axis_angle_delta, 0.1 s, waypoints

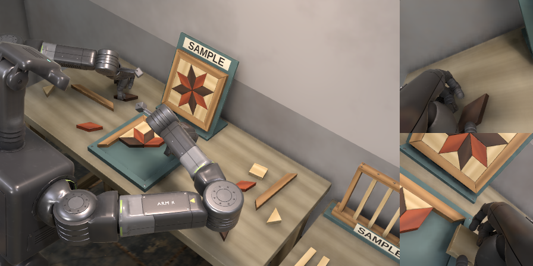R 517 -139 55, 0 3 -100, 100 -1 -1, 26, tips 17 19 107, 16 76 107, 6 44 65, -10 42 58, -22 41 53. L 629 202 23, 1 -3 -100, -92 -38 0, 24, tips 16 -20 107, 16 -74 108, 6 -44 74, -10 -40 66, -22 -39 60. Base. Camera -311 -770 1074, 62 41 -67, 63 -77 10

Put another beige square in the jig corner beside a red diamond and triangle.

right position: 1.6 4.8 -1.2; rotation: 0.88 -0.45 0.17 0.4; gripper: 1.1; thumb: 0.0 0.9 -0.2; index: 0.1 -0.8 -0.2; middle: 0.0 0.1 -0.2; ring: 0.0 0.1 -0.1; little: 0.0 0.1 -0.1
left position: 0.0 0.1 0.0; gripper: 2.4; thumb: 0.0 0.0 0.0; index: 0.0 0.0 0.0; middle: 0.0 0.0 0.0; ring: 0.0 0.0 0.0; little: 0.0 0.0 0.0
base: 0.0 0.0 0.0
